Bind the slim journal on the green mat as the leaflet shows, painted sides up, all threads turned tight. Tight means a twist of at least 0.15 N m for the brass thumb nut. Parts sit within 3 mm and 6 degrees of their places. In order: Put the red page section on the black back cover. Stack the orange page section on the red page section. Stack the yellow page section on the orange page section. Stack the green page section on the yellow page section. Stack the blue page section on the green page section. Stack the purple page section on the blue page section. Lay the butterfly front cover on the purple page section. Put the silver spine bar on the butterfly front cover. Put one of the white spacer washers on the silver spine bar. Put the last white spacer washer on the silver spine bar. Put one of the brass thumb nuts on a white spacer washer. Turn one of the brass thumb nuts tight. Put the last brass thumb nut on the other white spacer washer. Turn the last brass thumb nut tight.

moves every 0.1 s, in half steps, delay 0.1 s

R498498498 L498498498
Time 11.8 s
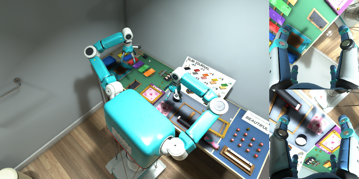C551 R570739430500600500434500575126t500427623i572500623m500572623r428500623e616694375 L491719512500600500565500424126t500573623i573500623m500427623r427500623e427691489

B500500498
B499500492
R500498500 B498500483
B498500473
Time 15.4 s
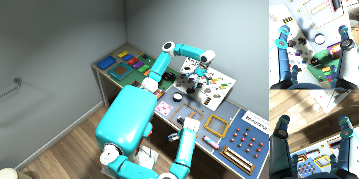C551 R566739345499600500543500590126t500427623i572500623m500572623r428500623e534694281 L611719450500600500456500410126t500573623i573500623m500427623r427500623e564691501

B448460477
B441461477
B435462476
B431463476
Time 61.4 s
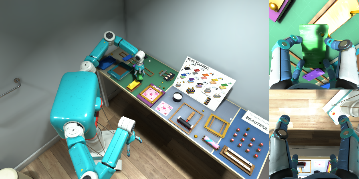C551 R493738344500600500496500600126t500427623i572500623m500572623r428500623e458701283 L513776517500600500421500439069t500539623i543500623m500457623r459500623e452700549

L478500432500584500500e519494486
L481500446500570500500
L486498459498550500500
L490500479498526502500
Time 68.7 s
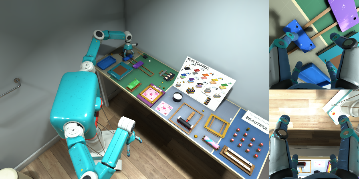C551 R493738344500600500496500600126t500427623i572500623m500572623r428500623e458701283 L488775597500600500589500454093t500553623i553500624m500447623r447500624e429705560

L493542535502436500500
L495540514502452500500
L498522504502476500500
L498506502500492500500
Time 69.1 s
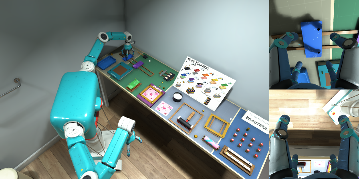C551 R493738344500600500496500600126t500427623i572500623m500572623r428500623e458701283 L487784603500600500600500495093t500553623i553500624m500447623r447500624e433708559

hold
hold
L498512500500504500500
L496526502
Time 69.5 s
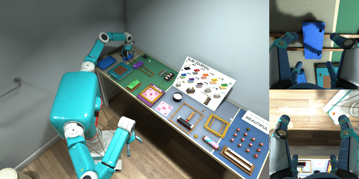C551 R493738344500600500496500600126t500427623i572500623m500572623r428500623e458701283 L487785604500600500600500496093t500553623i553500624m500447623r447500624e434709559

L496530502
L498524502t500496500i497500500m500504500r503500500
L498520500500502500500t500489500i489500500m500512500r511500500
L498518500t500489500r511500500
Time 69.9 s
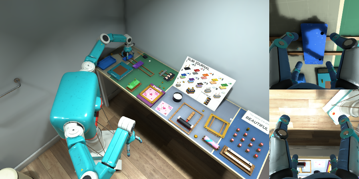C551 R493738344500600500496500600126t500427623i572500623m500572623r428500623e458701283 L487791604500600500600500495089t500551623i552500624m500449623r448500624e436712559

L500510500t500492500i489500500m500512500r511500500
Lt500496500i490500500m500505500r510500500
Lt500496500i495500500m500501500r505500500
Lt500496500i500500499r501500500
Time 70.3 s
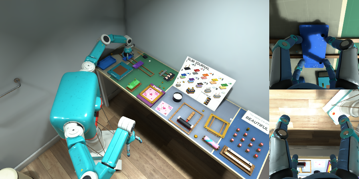C551 R493738344500600500496500600126t500427623i572500623m500572623r428500623e458701283 L487793604500600500600500494071t500542624i543500624m500457623r458500624e436713559

L498502498t500495499
L498502498500500500500t500495500
Lt500494499i491500499m500509499r509500498
Lt500485496i476500495m500523494r524500494
Lt500475492i463500488m500536488r536500487
Lt500473490i461500485m500539485r539500484
L498498500
L498484500500504500500
L498464498500514500500i461500486r539500485
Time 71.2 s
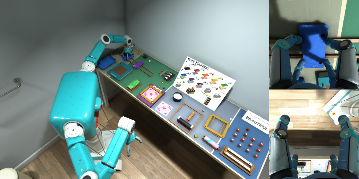C551 R493738344500600500496500600126t500427623i572500623m500572623r428500623e458701283 L487793604500600500600500494069t500539623i543500623m500457623r458500623e435712559

L498440498500538500500
L500426496500562500500
L502432480498578500500
L502446460498584500500
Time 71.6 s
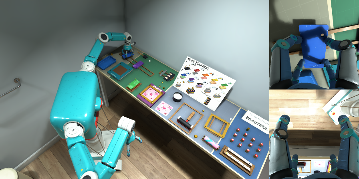C551 R493738344500600500496500600126t500427623i572500623m500572623r428500623e458701283 L487780603500600500592500461069t500539623i543500623m500457623r458500623e430707560

L504466433500586500500
L508484415500586500500
L509496405498586500500
L509500401498586500500
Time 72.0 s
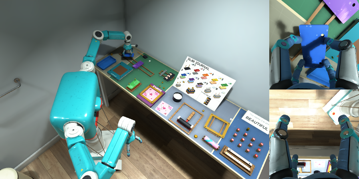C551 R493738344500600500496500600126t500427623i572500623m500572623r428500623e458701283 L488775588500600501550500413069t500539623i543500623m500457623r458500623e422703560

L507500401498586500500
L507500401498586500500
L509502401498586500500
L509502403498584500500
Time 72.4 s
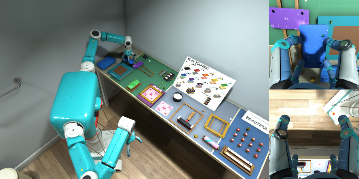C551 R493738344500600500496500600126t500427623i572500623m500572623r428500623e458701283 L490775566500600500487500401069t500539623i543500623m500457623r458500623e420702560

L509500403500584500500e516488495
L507500403500586500500e524490494
L509498401498588500500
L507502403498586502500
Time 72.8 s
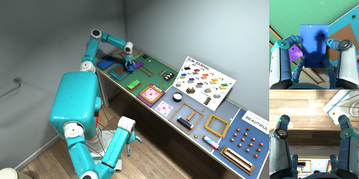C551 R493738344500600500496500600126t500427623i572500623m500572623r428500623e458701283 L492776545500600501430501429069t500539623i543500623m500457623r458500623e424701559

L507500405500584500500
L507498407498582500500
L507500423498568500500
L505500445500548500500
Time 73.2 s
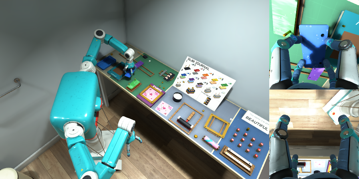C551 R493738344500600500496500600126t500427623i572500623m500572623r428500623e458701283 L494776525500600500402500483069t500539623i543500623m500457623r458500623e433700557

L501498470500526500500
hold
hold
hold
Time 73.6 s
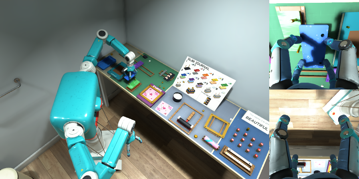C551 R493738344500600500496500600126t500427623i572500623m500572623r428500623e458701283 L494777519500600500400500499069t500539623i543500623m500457623r458500623e435700556

hold
L498498500
L503498490
L511498471
L518496456
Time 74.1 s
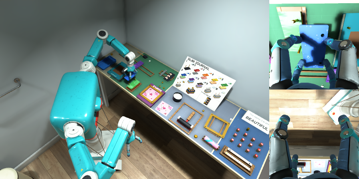C551 R493738344500600500496500600126t500427623i572500623m500572623r428500623e458701283 L495777517500600500400500499069t500539623i543500623m500457623r458500623e438700556

L521496450e546492480
L521496450e546490478
L520498454
L515502466
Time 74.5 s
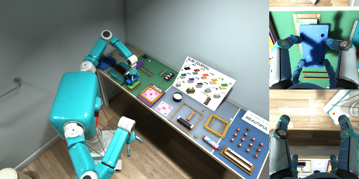C551 R493738344500600500496500600126t500427623i572500623m500572623r428500623e458701283 L500777506500600500400500499069t500539623i543500623m500457623r458500623e448699551

L506506483
L501508494
L498506498
L498504500
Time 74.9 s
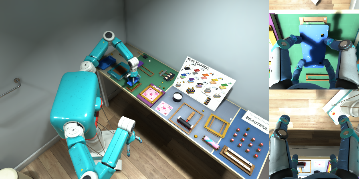C551 R493738344500600500496500600126t500427623i572500623m500572623r428500623e458701283 L501779503500600500400500499069t500539623i543500623m500457623r458500623e451700550

L498504500
L498504500
hold
hold
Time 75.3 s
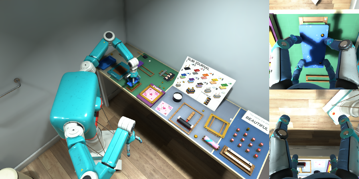C551 R493738344500600500496500600126t500427623i572500623m500572623r428500623e458701283 L501780504500600500400500499069t500539623i543500623m500457623r458500623e451700550

hold
L500502502
L502506504
L498506502
L494502499
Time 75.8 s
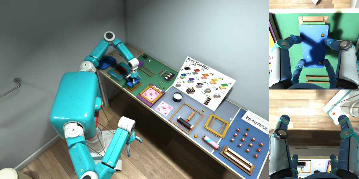C551 R493738344500600500496500600126t500427623i572500623m500572623r428500623e458701283 L501781504500600500400500499069t500539623i544500623m500457623r458500623e451701550

L498500496
L504500498500502500500
L500500502
L496498504500498500500
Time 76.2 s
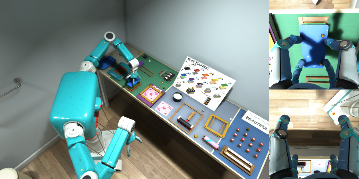C551 R493738344500600500496500600126t500427623i572500623m500572623r428500623e458701283 L501782504500600500400500500069t500539623i544500623m500457623r458500623e452701550

L496498500
L497498494500500500500
L498500496
L498500502
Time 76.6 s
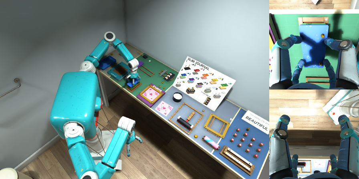C551 R493738344500600500496500600126t500427623i572500623m500572623r428500623e458701283 L501782503500600500400500499069t500539623i544500623m500457623r458500623e452701550

hold
hold
hold
L500512500
L500526500
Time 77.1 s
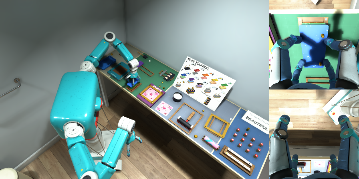C551 R493738344500600500496500600126t500427623i572500623m500572623r428500623e458701283 L501783504500600500400500499069t500539623i544500623m500457623r458500623e452702550

L500526500
L500516500
L498506500
hold
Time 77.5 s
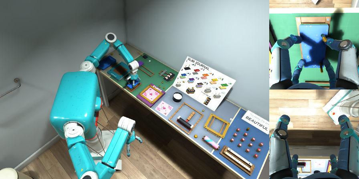C551 R493738344500600500496500600126t500427623i572500623m500572623r428500623e458701283 L501788504500600500400500499069t500539623i544500623m500457623r458500623e453703549

hold
Lt500474491r538500485
L498498500500500500500t500483495i471500492m500529492r528500492
L498496500t500500499i492500500m500508499r507500499
Lt500513500i508500500m500492500r491500500
L498494500t500515500i510500500m500489500r488500500
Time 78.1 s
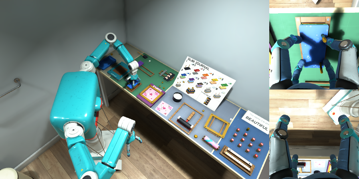C551 R493738344500600500496500600126t500427623i572500623m500572623r428500623e458701283 L501788504500600500400500499071t500541623i543500623m500457623r458500623e453703550

L500490500t500513500i513500499m500487499r486500499
L500470500t500505500i506500500m500493500r493500500
L500448502500498500500t500501500m500498500r498500500
L501438516500482500500e474474506
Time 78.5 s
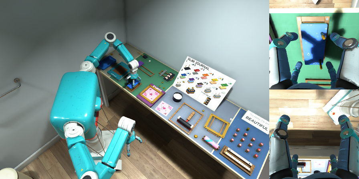C551 R493738344500600500496500600126t500427623i572500623m500572623r428500623e458701283 L501782504500600500400500498095t500554623i554500623m500446623r446500623e451701550

L503444534500462500500i499500500m500501500e469476509
L507464554500442500500
L510488567500426500500
L513498573500420500500
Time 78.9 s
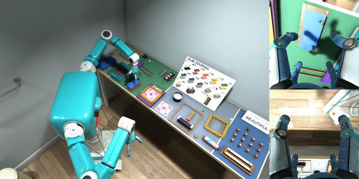C551 R493738344500600500496500600126t500427623i572500623m500572623r428500623e458701283 L503774514500600500409500459094t500553623i553500623m500446623r446500623e445699553

L513498575500418500500
L511498575502418500500
L511498573502418500500e484498505
L511498573500418498500
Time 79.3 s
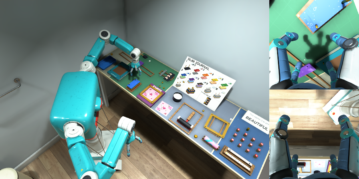C551 R493738344500600500496500600126t500427623i572500623m500572623r428500623e458701283 L506774531500600500449500414094t500553623i553500623m500446623r446500623e440700555

L513496573500418498500
L511498573502420500500
L511498573502418500500
L511498573500418500500
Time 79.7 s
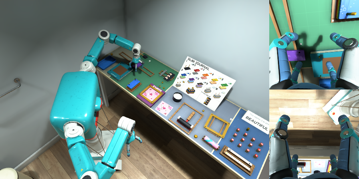C551 R493738344500600500496500600126t500427623i572500623m500572623r428500623e458701283 L509774547500600500509500400094t500553623i553500623m500446623r446500623e439701556

L511498575500418500500
L513496573502420500500e516500495
L513498571502420500500
L512502567502420500500
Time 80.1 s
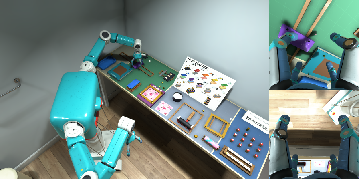C551 R493738344500600500496500600126t500427623i572500623m500572623r428500623e458701283 L512774563500600500565500424094t500553623i553500623m500446623r446500623e442702555

L508512564502418500500
L506524548502420498500
L505536532500422498500
L502536518500436500500
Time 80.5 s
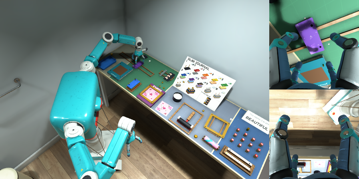C551 R493738344500600500496500600126t500427623i572500623m500572623r428500623e458701283 L514780573500600500597500474094t500553623i553500623m500446623r446500623e446706554

L501532508502454500500
L498518502502476500500
L498504498500492500500
hold
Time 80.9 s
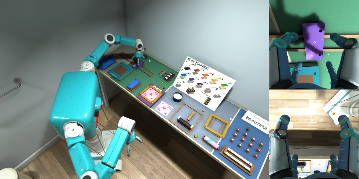C551 R493738344500600500496500600126t500427623i572500623m500572623r428500623e458701283 L514785574500600500600500496094t500553623i553500623m500446623r446500623e448708554

hold
L498512498500498500500
L498526498e508508497
L498528500500498500500e510506495
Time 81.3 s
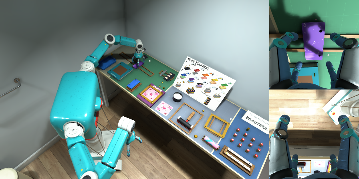C551 R493738344500600500496500600126t500427623i572500623m500572623r428500623e458701283 L514788574500600500600500497094t500553623i553500623m500446623r446500623e449709553

L500522500t500496500i496500500m500504500r503500500
L500520498t500489500i488500500m500512500r511500500
L498518500t500489500i488500500m500512500r511500500
L498510502t500492500i488500500m500512500r511500500
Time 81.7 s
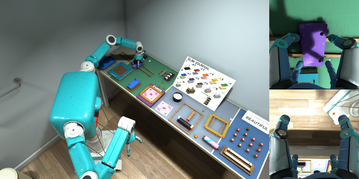C551 R493738344500600500496500600126t500427623i572500623m500572623r428500623e458701283 L514793574500600500600500497076t500545623i545500623m500455623r454500623e450710553

Lt500496500i495500500m500505500r510500500
Lt500496500i501500500m500500499r505500500
Lt500496500i501500500r505500500
Lt500495500r500500499
L498502500t500495500
Lt500495499i492500499m500508500r508500499
Lt500486496i477500495m500523496r523500494
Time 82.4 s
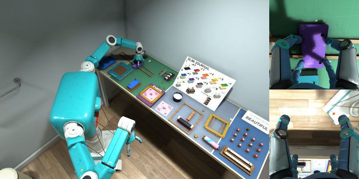C551 R493738344500600500496500600126t500427623i572500623m500572623r428500623e458701283 L514793574500600500600500498070t500539623i544500623m500456623r459500623e450711553

Lt500476492i464500488m500536489r535500487
Lt500474491i461500486m500539487r538500485
L498498500m500539486
L498484500500506500500
L498466500500514500500
L498444498500538500500
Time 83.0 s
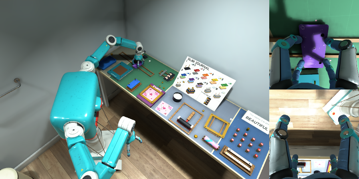C551 R493738344500600500496500600126t500427623i572500623m500572623r428500623e458701283 L514790574500600500600500493070t500539623i544500623m500456623r459500623e449709553

L498432496500564500500
L499434486500578500500
L497446472498582500500
L493462450498586500500
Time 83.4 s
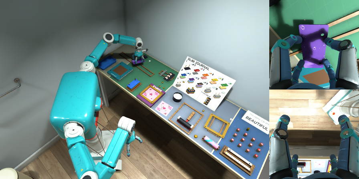C551 R493738344500600500496500600126t500427623i572500623m500572623r428500623e458701283 L514777571500600500582500443070t500539623i544500623m500456623r459500623e445705554

L494478432500588500500
L493490420500588500500e488484501
L492498416500586500500e494486499
L492500412498586500500
